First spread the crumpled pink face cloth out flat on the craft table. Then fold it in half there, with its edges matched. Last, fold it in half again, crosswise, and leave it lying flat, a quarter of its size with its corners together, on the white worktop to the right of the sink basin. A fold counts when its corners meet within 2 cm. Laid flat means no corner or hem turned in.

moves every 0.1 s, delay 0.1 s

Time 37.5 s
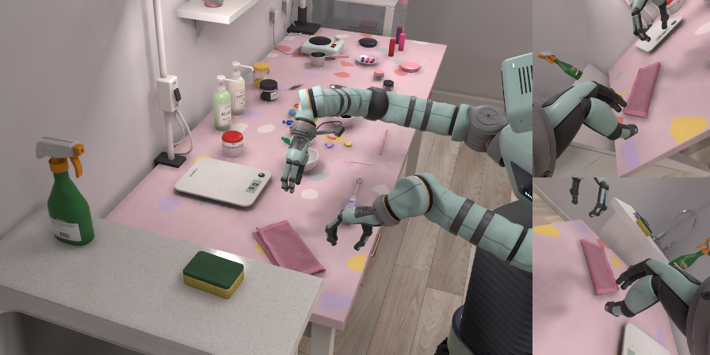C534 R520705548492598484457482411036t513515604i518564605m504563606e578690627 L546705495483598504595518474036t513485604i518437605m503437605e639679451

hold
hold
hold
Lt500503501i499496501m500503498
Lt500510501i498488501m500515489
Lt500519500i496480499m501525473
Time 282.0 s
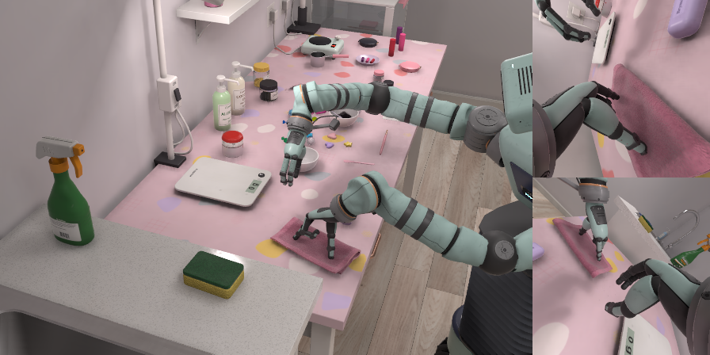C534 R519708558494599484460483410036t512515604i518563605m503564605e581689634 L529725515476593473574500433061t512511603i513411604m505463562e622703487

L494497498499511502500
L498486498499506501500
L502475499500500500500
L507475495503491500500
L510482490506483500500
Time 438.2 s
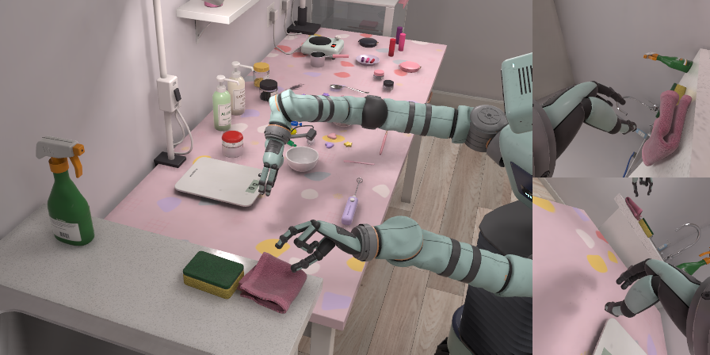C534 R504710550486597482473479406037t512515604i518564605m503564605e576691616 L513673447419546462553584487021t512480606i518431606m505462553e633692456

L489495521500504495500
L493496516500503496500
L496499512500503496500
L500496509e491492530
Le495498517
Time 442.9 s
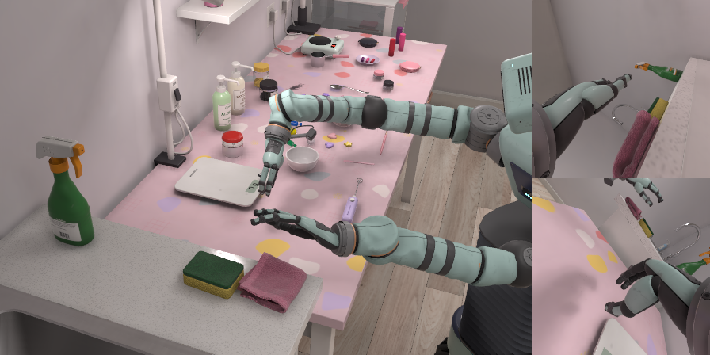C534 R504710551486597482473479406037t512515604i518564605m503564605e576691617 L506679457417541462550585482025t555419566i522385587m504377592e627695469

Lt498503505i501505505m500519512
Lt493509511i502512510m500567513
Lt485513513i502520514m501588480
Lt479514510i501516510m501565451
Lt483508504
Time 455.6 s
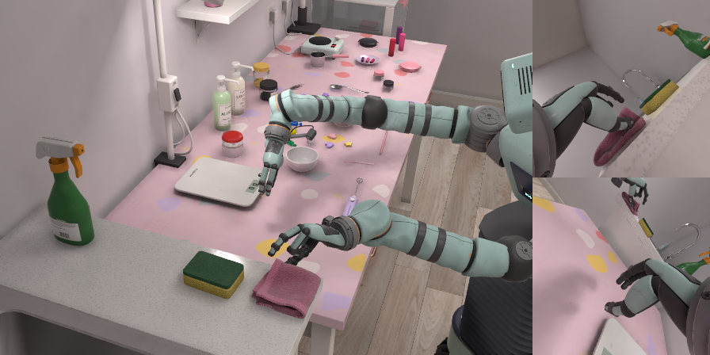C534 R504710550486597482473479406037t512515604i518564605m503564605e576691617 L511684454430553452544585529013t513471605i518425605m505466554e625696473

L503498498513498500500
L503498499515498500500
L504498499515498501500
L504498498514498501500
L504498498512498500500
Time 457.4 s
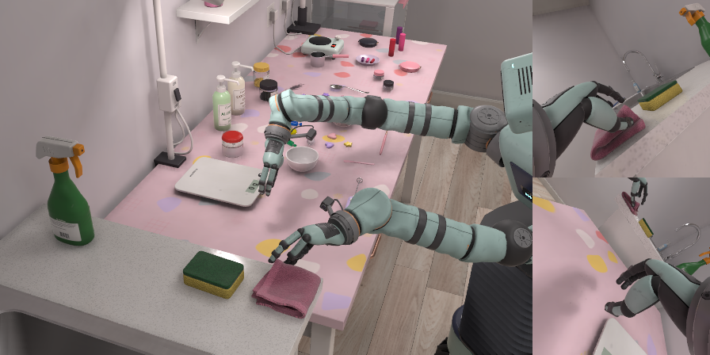C534 R504710551486597482473479406037t512515604i518564605m503564605e576691617 L511683453431565469541571557012t513471605i518428605m505466554e624690478

Li501514499
Li501514498
Li500514498
Li499512497
Li499511497
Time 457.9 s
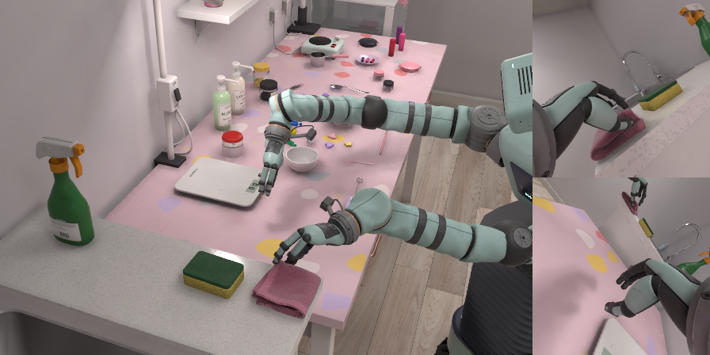C534 R504710551486597482473479406037t512515604i518564605m503564605e576691617 L511683453431565469541571557002t513471605i519446604m505466554e624690478

Li499511496
Li499510497
Li499509496
Li499508496
hold
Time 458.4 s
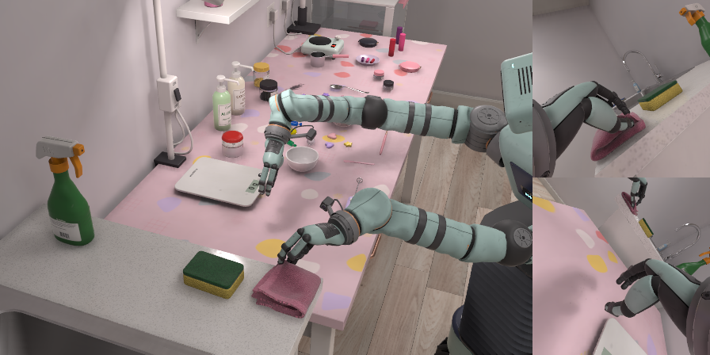C534 R504710551486597482473479406037t512515604i518564605m503564605e576691617 L511683453431565469541571557000t512475605i517460600m505466554e624690478

hold
L504498499
L504497498
L503497497
L503498496
hold
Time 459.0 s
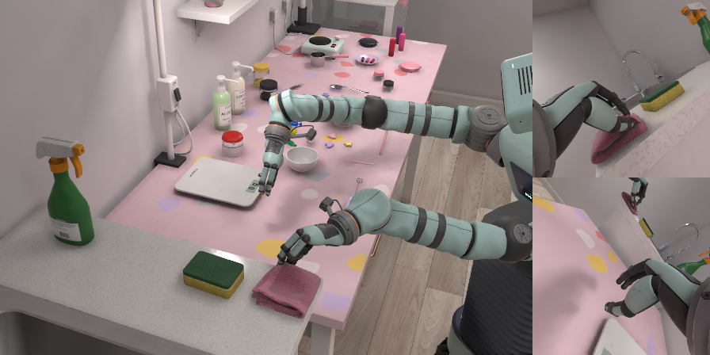C534 R504710550486597482473479406037t512515604i518564605m503564605e576691617 L510683452431565469541571557000t512475605i517461599m505466554e624689479

L505499500
hold
hold
L506500502
L506500504
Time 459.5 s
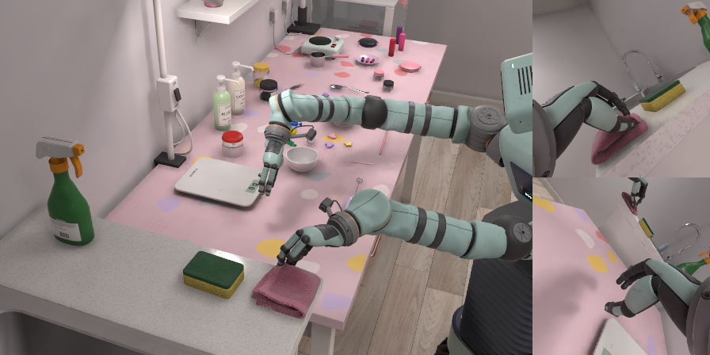C534 R504710551486597482473479406037t512515604i518564605m503564605e576691617 L510683452431565469541571557000t512475605i517461599m505466554e624689479

L506500503
hold
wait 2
Li500501501
Li500487505
hold
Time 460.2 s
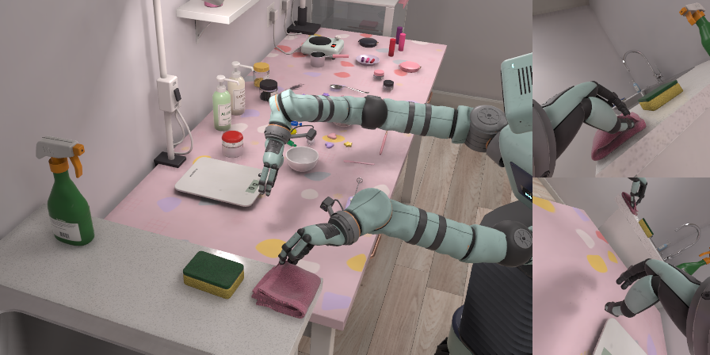C534 R504710551486597482473479406037t512515604i518564605m503564605e576691617 L511683453431565469541571557000t512475605i517461600m505466554e624690478

Li499489503
Li500489502
Li500489501
Li500490501
Li500490500
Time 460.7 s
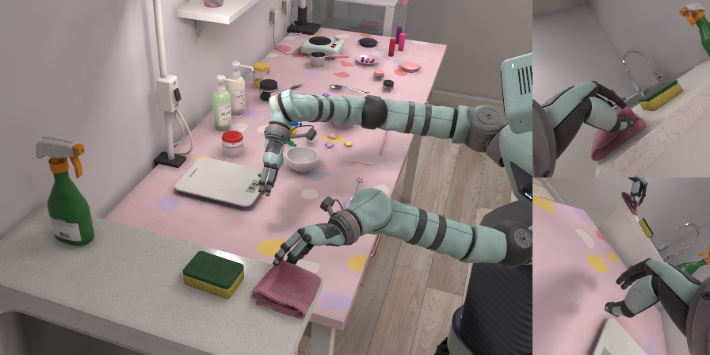C534 R504710551486597482473479406037t512515604i518564605m503564605e576691617 L511683453431565469541571557006t513472605i517440605m505466554e624690478

Li500492500
hold
hold
L510499509e501507493
L516500518e503516486
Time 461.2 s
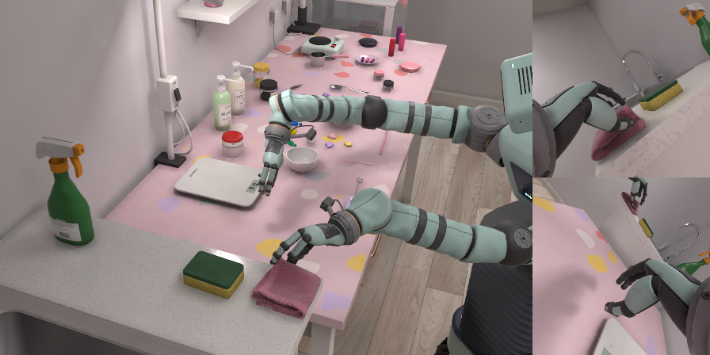C534 R504710551486597482473479406037t512515604i518564605m503564605e576691617 L511683454431565469541571557010t513472605i517431605m505466554e624692476

L518500519e503518488
L516499515
L510499508
L505498502
hold
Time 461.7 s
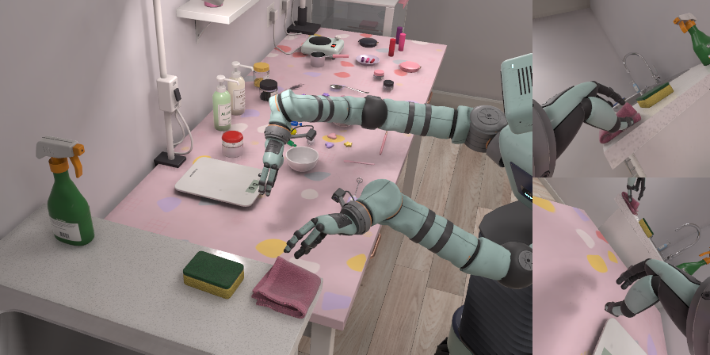C534 R504710550486597482473479406037t512515604i518564605m503564605e576691617 L517684461431565469541571557010t513472605i517431605m505466554e626698471

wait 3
L502498500
L501499500
L501499500
hold
hold
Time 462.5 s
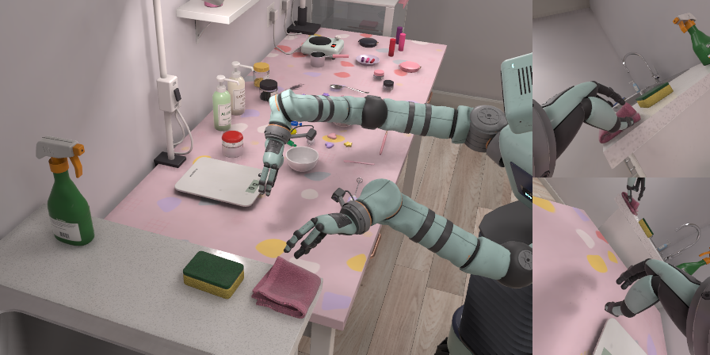C534 R504710551486597482473479406037t512515604i518564605m503564605e576691617 L517684461431565469541571557010t513472605i517431605m505466554e626698471

L501490500495504500500
L500482499489508500500
L500481498486510501500
L498482497485510501500
L495486494485510501500
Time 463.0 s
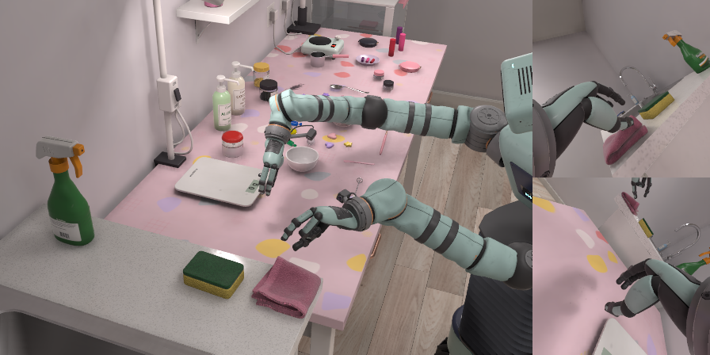C534 R504710550486597482473479406037t512515604i518564605m503564605e576691617 L515676461426559466548580536010t513472605i517431605m505466554e627695467

L492491491486509502500
L491496487488508502500
L492499486490506501500
L494504486
L496509487499501500500
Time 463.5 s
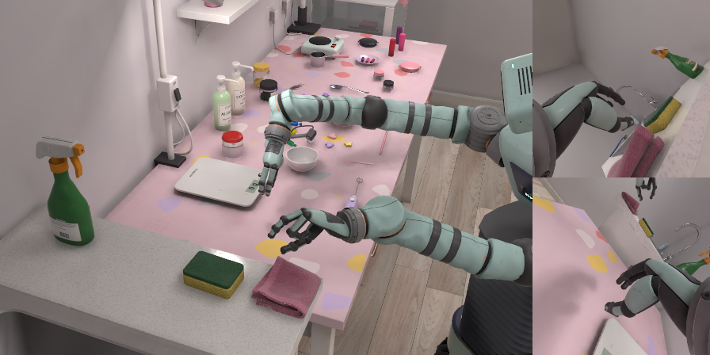C534 R504710550486597482473479406037t512515604i518564605m503564605e576691617 L510674455421550464549586513010t513472605i517431605m505466554e628691466

L499512493
L503511498
L504509501
L505506502
L506503504
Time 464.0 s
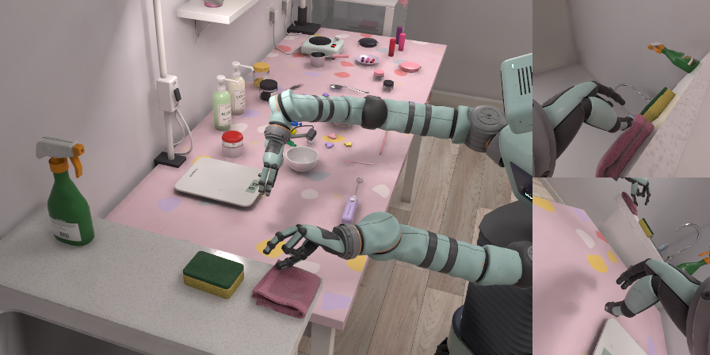C534 R504710550486597482473479406037t512515604i518564605m503564605e576691617 L508681452421550465549586512010t513472605i517431605m505466554e628694466

L506501505
L506500506
L506499507
L505500506
L505501505
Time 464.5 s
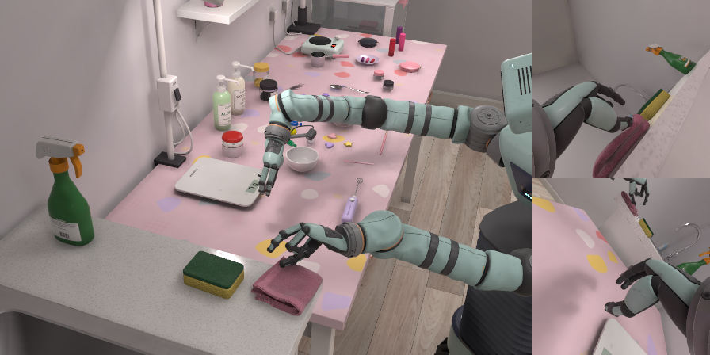C534 R504710551486597482473479406037t512515604i518564605m503564605e576691617 L510682456421550465549586513010t513471605i517431605m505466554e629697464

L505501505
L505501504
L504501502
hold
hold
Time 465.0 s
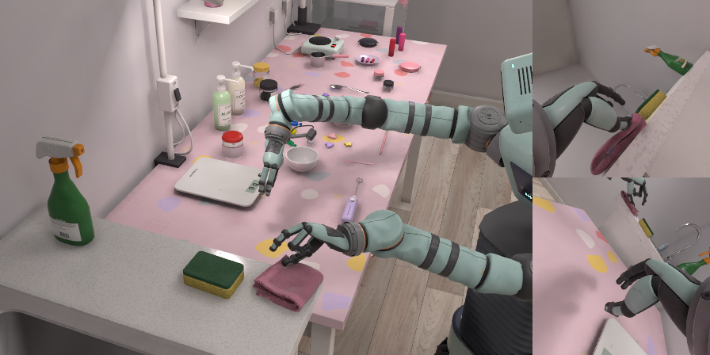C534 R504710550486597482473479406037t512515604i518564605m503564605e576691617 L511684457421550464549586512009t513470604i517431605m505466554e629699463

hold
L501498498
L499497495
L499497493
L498497492
L498497492
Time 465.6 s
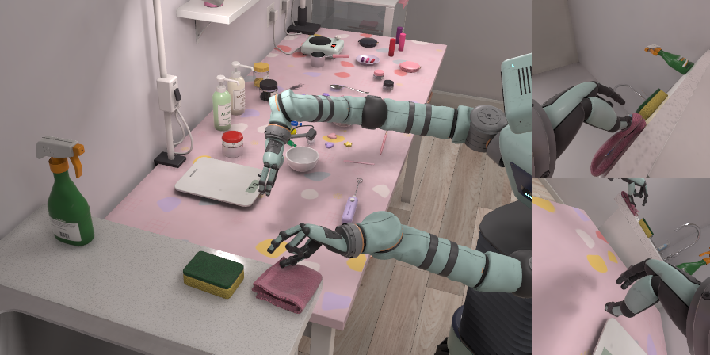C534 R504710551486597482473479406037t512515604i518564605m503564605e576691617 L510683456421550465549586512009t513470604i517431605m505466554e629698464

L498497493
L499498493
L501498494
hold
L503498499
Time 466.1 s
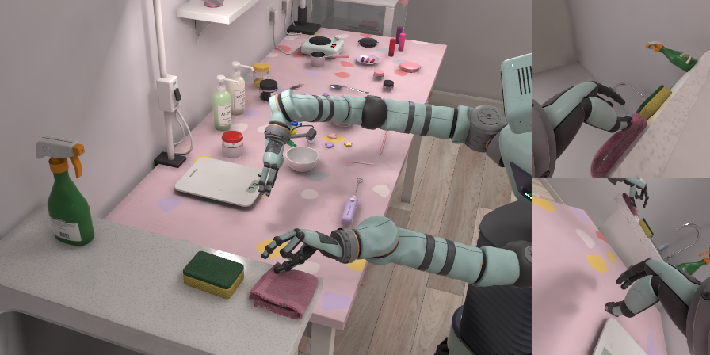C534 R504710550486597482473479406037t512515604i518564605m503564605e576691617 L507683451421550465549586512009t513471604i517431605m505466554e627694468

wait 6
L504498500
hold
hold
L506487500499501501500
L509478498498501501500
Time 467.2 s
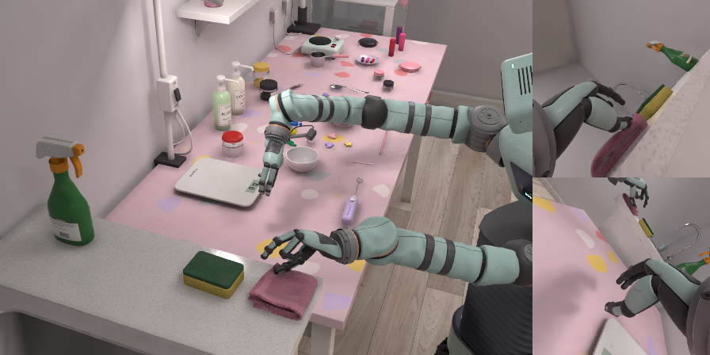C534 R504710551486597482473479406037t512515604i518564605m503564605e576691617 L507682451421550465549586512009t513471604i517431605m505466554e627694468

L517481492493502500500e510496480
L526490484487503500500e519504463
L530497480486503501500e523508460
R502499499 L529501479488503500500e524509465
L527505479493502500500e523510471
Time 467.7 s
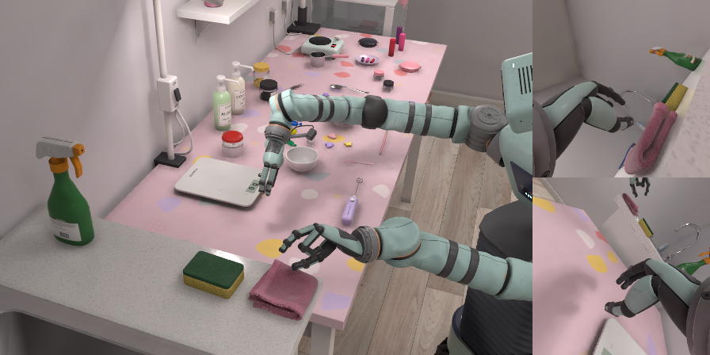C534 R504710550486597482473479406037t512515604i518564605m503564605e576692617 L518676444419542459549587494010t513471605i517431605m505466554e638695449

L525510480
L516514485
L506516491
L497512497
L492506502
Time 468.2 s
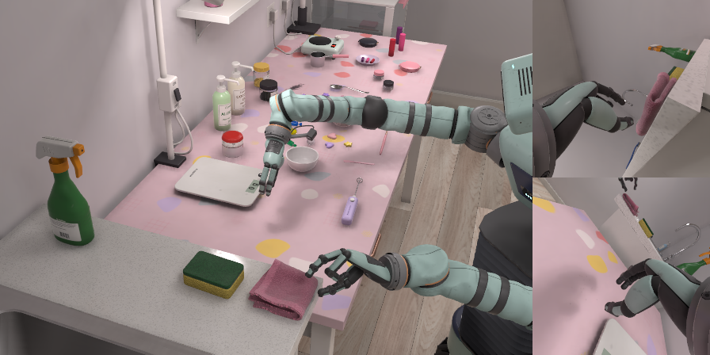C534 R504710550486597482473479406037t512515604i518564605m503564605e575692617 L526683436419541459549587490010t513471605i517431605m505466554e645701442

L490501505
L490498505
L491498505
L492498505
R502498500 L493498504
